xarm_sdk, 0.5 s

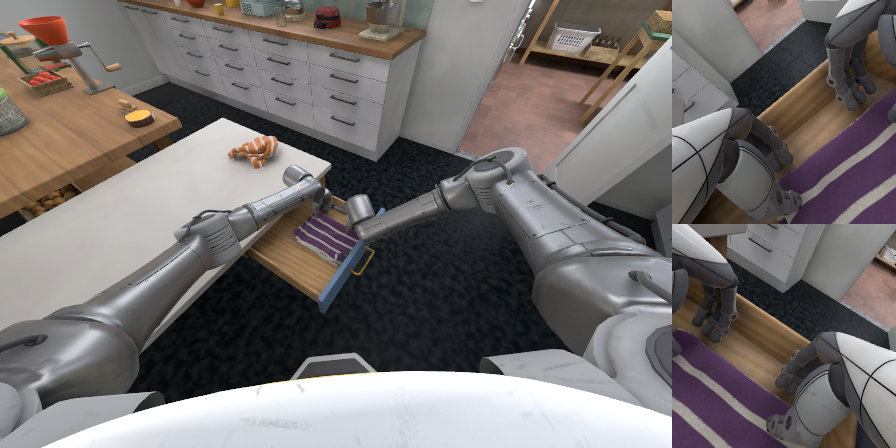R 647 -106 698, -4 23 -97, 85 -51 -16, 33, tips 15 26 134, 24 76 135, 7 76 135, -11 74 131. L 732 1 697, -14 9 -99, -70 70 16, 34, tips 14 -26 135, 25 -76 136, 6 -75 136, -11 -74 131. Base. Camera 131 -7 1414, 60 -5 -80, -9 -100 0
right.set_servo_cartesian([646.9, -105.9, 697.7, -170.6, -10.1, 57.5])
right.set_gripper_position(274)
right.move_thumb(14.6, 26.1, 134.0)
right.move_index(24.4, 75.8, 135.3)
right.move_middle(6.6, 75.8, 135.1)
right.move_ring(-11.2, 73.8, 131.3)
left.set_servo_cartesian([731.6, 1.0, 697.2, 170.6, -2.3, -134.6])
left.set_gripper_position(276)
left.move_thumb(14.4, -25.5, 134.6)
left.move_index(25.1, -75.9, 135.6)
left.move_middle(6.5, -75.0, 135.6)
left.move_ring(-11.1, -73.8, 131.3)
base.move(0.0, 0.0, 0.0)

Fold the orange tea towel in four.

right.set_servo_cartesian([650.3, -109.0, 697.5, -171.0, -10.4, 58.0])
right.set_gripper_position(281)
right.move_thumb(14.5, 24.9, 134.1)
right.move_index(24.4, 75.5, 135.1)
right.move_middle(6.6, 75.5, 135.3)
right.move_ring(-11.2, 76.7, 131.2)
left.set_servo_cartesian([735.1, -2.8, 697.4, 170.6, -2.3, -134.6])
left.set_gripper_position(278)
left.move_thumb(14.3, -25.6, 133.9)
left.move_index(24.9, -75.7, 135.4)
left.move_middle(6.2, -74.7, 135.4)
left.move_ring(-11.0, -76.3, 131.7)
base.move(-0.1, 0.0, 0.0)
